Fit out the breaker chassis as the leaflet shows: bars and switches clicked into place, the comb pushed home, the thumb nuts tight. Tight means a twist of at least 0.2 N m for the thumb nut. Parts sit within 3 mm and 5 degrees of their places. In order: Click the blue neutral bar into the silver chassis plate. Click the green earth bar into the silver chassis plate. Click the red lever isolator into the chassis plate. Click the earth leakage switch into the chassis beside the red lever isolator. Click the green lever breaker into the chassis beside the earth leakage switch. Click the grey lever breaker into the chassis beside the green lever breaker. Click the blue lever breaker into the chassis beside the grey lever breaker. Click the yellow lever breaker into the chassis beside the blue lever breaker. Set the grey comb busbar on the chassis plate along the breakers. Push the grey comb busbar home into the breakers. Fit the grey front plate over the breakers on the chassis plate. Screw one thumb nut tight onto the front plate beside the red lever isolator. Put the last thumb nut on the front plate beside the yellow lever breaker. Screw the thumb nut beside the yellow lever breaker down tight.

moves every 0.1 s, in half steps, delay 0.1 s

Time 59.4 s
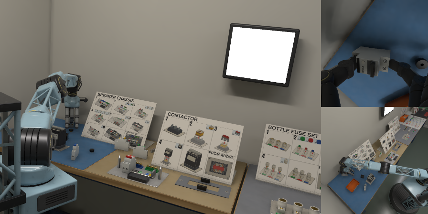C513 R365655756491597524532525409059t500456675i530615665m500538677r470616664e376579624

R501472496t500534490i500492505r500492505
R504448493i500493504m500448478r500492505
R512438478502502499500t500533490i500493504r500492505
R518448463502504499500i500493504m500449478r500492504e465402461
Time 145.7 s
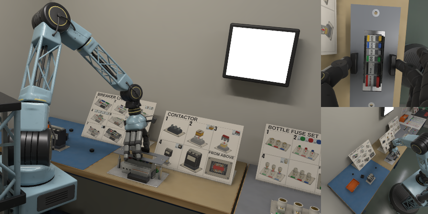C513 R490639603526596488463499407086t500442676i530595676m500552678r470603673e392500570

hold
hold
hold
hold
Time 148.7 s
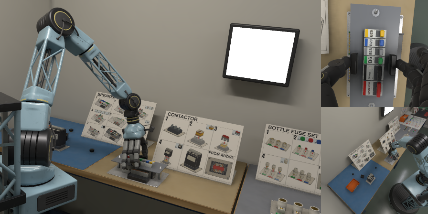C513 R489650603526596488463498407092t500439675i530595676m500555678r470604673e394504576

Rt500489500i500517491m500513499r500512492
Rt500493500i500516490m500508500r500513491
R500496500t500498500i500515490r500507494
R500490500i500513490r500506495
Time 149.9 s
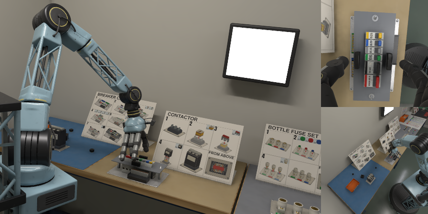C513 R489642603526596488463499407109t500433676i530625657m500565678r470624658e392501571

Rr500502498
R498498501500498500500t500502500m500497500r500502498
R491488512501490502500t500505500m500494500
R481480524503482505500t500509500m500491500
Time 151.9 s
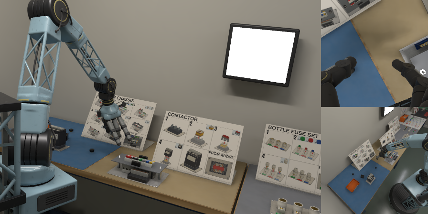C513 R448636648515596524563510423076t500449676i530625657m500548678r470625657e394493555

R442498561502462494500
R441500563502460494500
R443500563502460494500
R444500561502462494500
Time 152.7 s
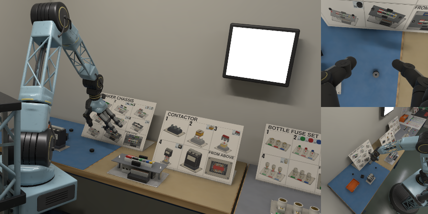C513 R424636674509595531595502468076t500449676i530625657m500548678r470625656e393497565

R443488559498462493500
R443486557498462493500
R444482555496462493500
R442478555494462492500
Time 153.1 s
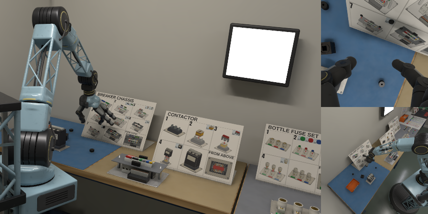C513 R412633686505595530600496495076t500449676i530625657m500548678r470625656e391501571

R440476552491464494500
R443472551491464494500
R444468547491462494500
R444462547491462494500
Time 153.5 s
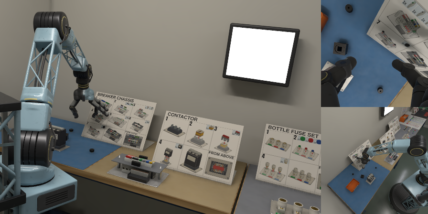C513 R400628697503597525597491522076t500449676i530625657m500549678r470625656e390505577

R445460543489464495500
R445458543487464494500
R445456541485464494500
R444452539485464496500
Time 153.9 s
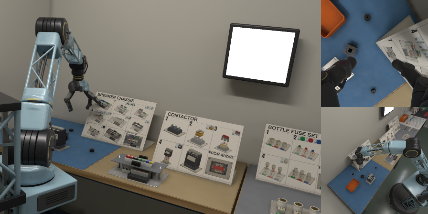C513 R388620706502598517587490548076t500449676i530625657m500549678r470625656e388511584

R446454539486466498500
R448460540486464498500
R449474542486464498500
R450498547486464498500
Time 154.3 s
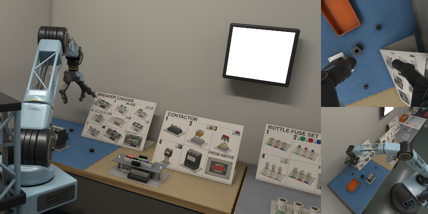C513 R377611714501600507572494569076t500449676i530625657m500549678r470625656e387520593

R464540548488470499500
R477576548492476500500
R493602540496484501500
R501610534499490502500
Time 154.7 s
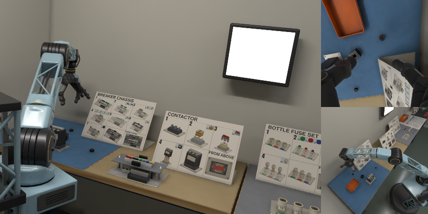C513 R370620723501600500556500583076t500449676i530625657m500549678r470625656e384538607

R509612529501494502500
R509608527502496501500
R508594523502496501500
R505574520502496501500
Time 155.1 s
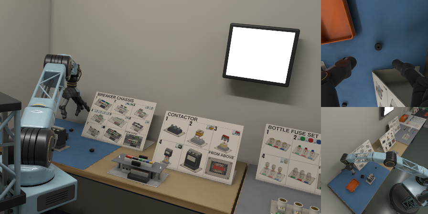C513 R372640729500600499553501585076t500449676i530625657m500549678r470625656e385551616

R505552514
R502536509502498501500
R501518504
hold
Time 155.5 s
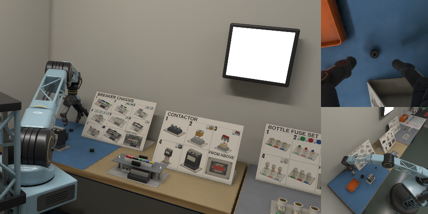C513 R372653732500600500551500586076t500449676i530625657m500549678r470625656e385559619

hold
hold
hold
R501502498
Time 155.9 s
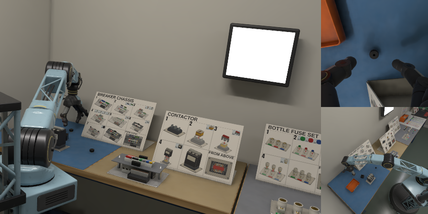C513 R372653732500600500551500586076t500449676i530625657m500549678r470625656e386560619

R501520498t500504500m500496500
R501538496t500507500m500493500
R502550499t500510500m500490500
R502548499t500512500m500488500
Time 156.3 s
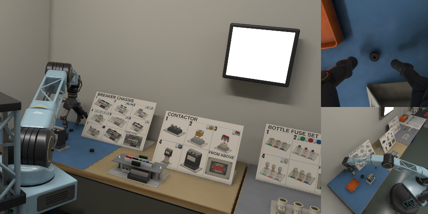C513 R373658732500600500551500586068t500453676i530625657m500544678r470625656e386560620

R501538498t500512500m500488500
R501524498t500512500m500488500
R500510500501500498500t500512500m500488500
Rt500513500m500488500
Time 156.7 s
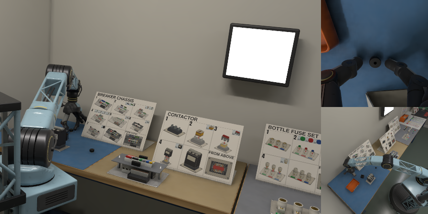C513 R373664731500600500551500586044t500463676i530625657m500531678r470625656e386563621

Rt500513499m500488500
Rt500514499m500495500
Rt500513499m500495500
Rt500506498i500499501m500494498r500499501
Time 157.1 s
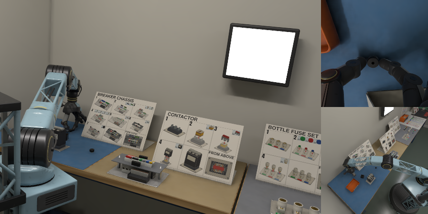C513 R372664731500600499550501586025t500472677i530625657m500520678r470625656e385564621

Rt500516494i500495504m500476490r500494505
Rt500528487i500493506m500458476r500493506
Rt500536482i500493506m500451468r500493506
Ri500492506m500453469r500492506
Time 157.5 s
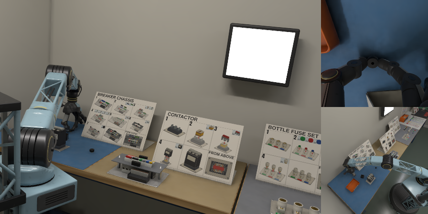C513 R372664731500600499551501586018t500474675i530620661m500516677r470620661e385564621

Ri500492506r500492506
Ri500492506r500492506
Ri500492505m500452469r500492505
Ri500492505r500492505
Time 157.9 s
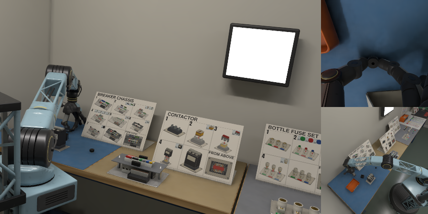C513 R372664731500600499551501586018t500475675i530611668m500516677r470611668e385564621

R504504501i500492505r500492505
R501476498i500492505r500492505
R498442493500500500500r500493504
R494406478500498500500
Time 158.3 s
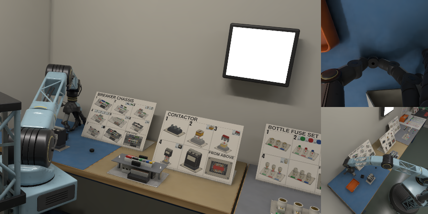C513 R373662731500600499551500586018t500475675i530602674m500516677r470602673e385563621

R492394461
R491392448501496498500
R496400439502494501500m500452468r500498501
R510422434504492499500
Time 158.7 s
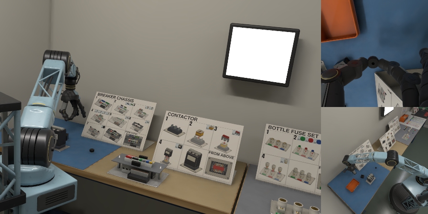C513 R371644725501600500549500587018t500475675i530599675m500516677r470599675e385546613

R523444430506492500500
R532468428509492498500
R545490425513492499500
R556508422515492498500
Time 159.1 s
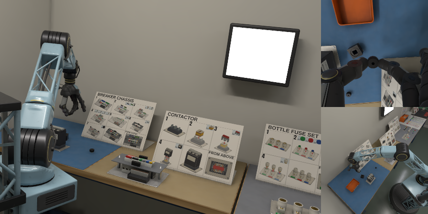C513 R375631709501600507543493590018t500475675i530599675m500516677r470597676e388525598

R566520416517490498500
R573526414519490497500
R578528411520488495500
R580526412518488495500
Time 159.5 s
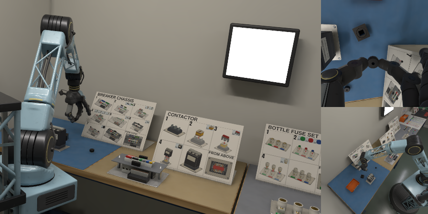C513 R389635692502598521537480591018t500475675i530599675m500516677r470597676e394508581

R579524414514488493500
R581520414512488493500
R583512415509486490500
R585506415507486489500
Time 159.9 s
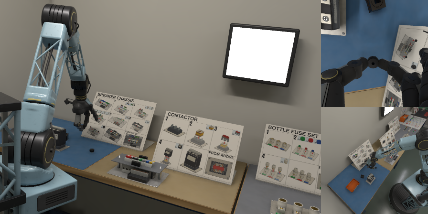C513 R405640675504595532527468591018t500475675i530599675m500516677r470597676e401499567

R588498420504486486500
R589492423499486487500
R589486425493484488500
R589486423489484489500
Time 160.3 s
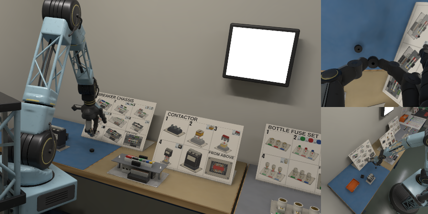C513 R421639660508593535516464592018t500475675i530599675m500516677r470597676e407493555

R586490422486484492500
R584496419483486495500
R583498417478484498500
R579502414475484501500
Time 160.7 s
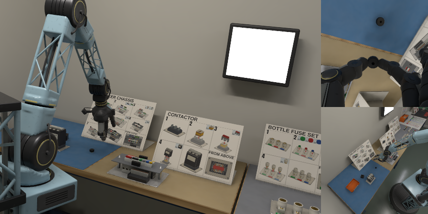C513 R439637644510596528503472596018t500475675i530599675m500516677r470597676e413489545

R577504413474484505500
R574508412473486507500
R567510423475488508500
R555510436478490506500
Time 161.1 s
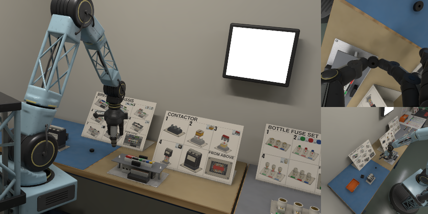C513 R456639623504599510491490599018t500475675i530599675m500516677r470597676e420489540

R539514457482492504500
R524516471489494501500
R510512486
R504504495498500499500
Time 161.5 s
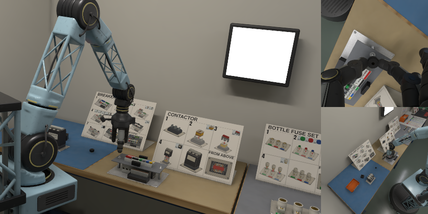C513 R463641615501600501485500599018t500475675i530599675m500516677r470597676e425490541

hold
hold
hold
R499508502499500502500
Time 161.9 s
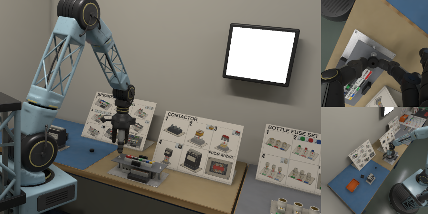C513 R463642614501600500486500599018t500475675i530599675m500516677r470597676e425490541

R499518502
R499522502
R500518500
R500514500
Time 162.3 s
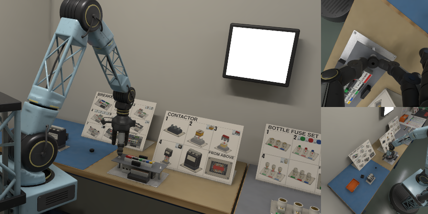C513 R463645615500600500486500599018t500475675i530599675m500516677r470597676e427491543

R500514500
R500512500
R500508500500504500500
R500506500500528500500
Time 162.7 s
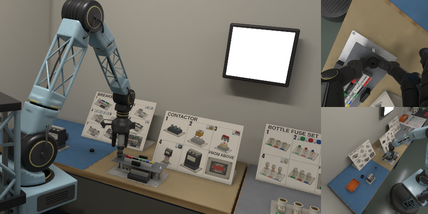C513 R463647615500600500486500599018t500475675i530599675m500516677r470597676e428492545

R500504500500556500500
R498500499500572500500
R498498499500568500500
R498500499500544500500
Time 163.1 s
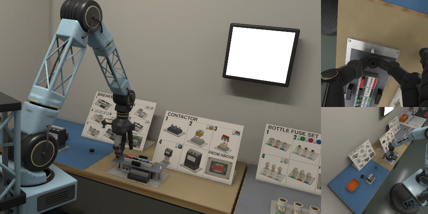C513 R464648615500600500524500597018t500475675i530599675m500516677r470597676e426492547

R498500499
hold
hold
R497498497t500526489m500461478
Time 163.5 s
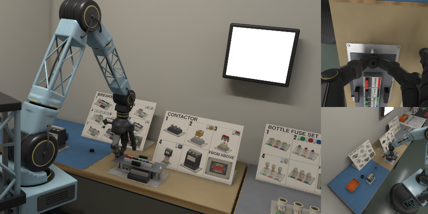C513 R464648615500600500537500593018t500475675i530599675m500516677r470597676e425492548

R495498496t500509497m500485494
R483498502t500499500m500499500
R470500504m500499500
R461500490t500499500m500499500
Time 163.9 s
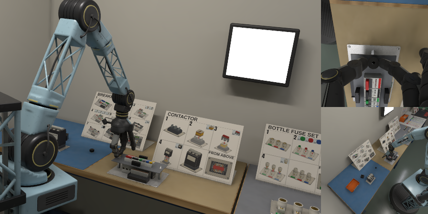C513 R463648615500600500537500593020t500475675i530599675m500518678r470597676e425492547

R467500470t500499500m500499499
R500498469t500498500m500500499
R535498478
R555500482
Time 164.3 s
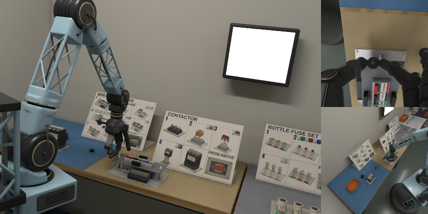C513 R458648610500600500537500593024t500472675i530599675m500519678r470597676e422490544

R553500481
R567500514m500501500
R575500552
R556498553500510494500t500501500m500505501
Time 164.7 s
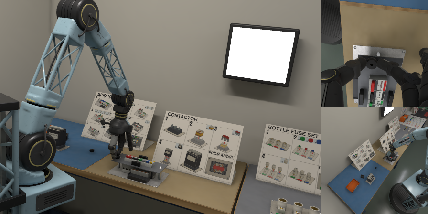C513 R461648611497600500533501594020t500471675i530599675m500515676r470597676e426492545

R500502492502500501500t500510498 B500500500
R453512481501494504500t500519497m500502501
R465508492t500519496
R498502508501500498500t500507499i500510494m500502501r500510494
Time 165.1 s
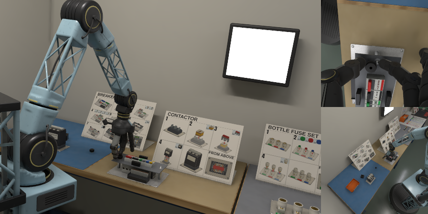C513 R462648613496600499533502594024t500472675i530599675m500519677r470597676e427493547

R502502501t500500501i500514492m500504501r500515491
R501498498i500514491r500519488
R503498497t500496501i500512491m500505500r500516489
R504500499t500497501i500510492r500513490
